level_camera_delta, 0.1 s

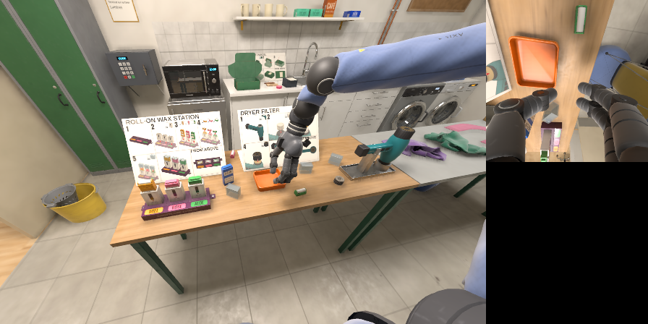R 130 435 460, -24 96 -12, 27 -6 -96, 35, tips 0 -29 176, 15 29 178, -15 28 178. Base. Head -8 39. Camera 559, 0 63 78, 100 0 0

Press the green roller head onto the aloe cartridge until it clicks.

R562514507501499498501t500500500i500500500m500500500 B500500500
